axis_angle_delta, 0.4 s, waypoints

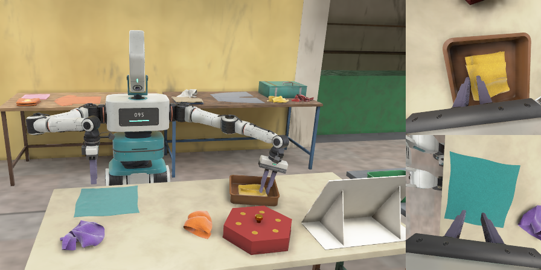R 422 -223 903, 0 -1 -100, 100 -1 0, 46. L 512 569 827, -6 -20 -98, -26 -94 21, 20. Base. Camera 2008 -117 1606, -93 23 -30, 23 97 4

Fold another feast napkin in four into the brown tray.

left position: 0.2 0.4 3.9; rotation: 0.99 -0.12 0.00 0.9; gripper: 2.7
